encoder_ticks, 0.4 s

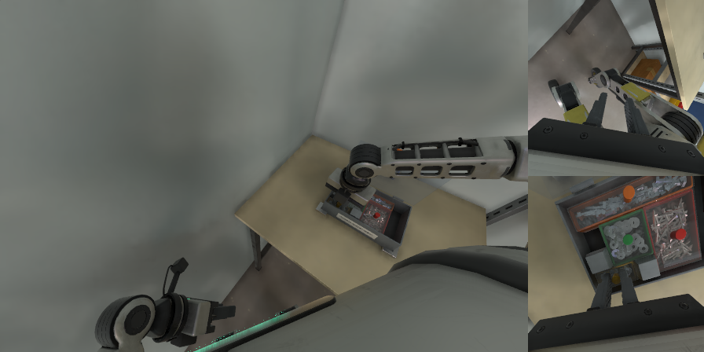R joints 60 78 -94 122 59 -69 -65, 316 -342 853, 5 -10 -99, -89 -46 0, 16. L joints -34 4 -12 132 31 -95 172, 163 60 816, -9 -56 -82, -37 -75 55, 32. Torso joints 471. Base. Head -18 50. Camera 113 -24 1339, 61 -20 -77, -31 -95 0
2735,2930,983,3439,2721,1259,1307,16,1660,2090,1906,3551,2399,968,4009,32,471,0,0,2048,1843,2620

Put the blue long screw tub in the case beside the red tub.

2743,2937,990,3448,2731,1249,1303,32,1660,2090,1907,3551,2399,969,4008,32,471,0,0,2048,1844,2620
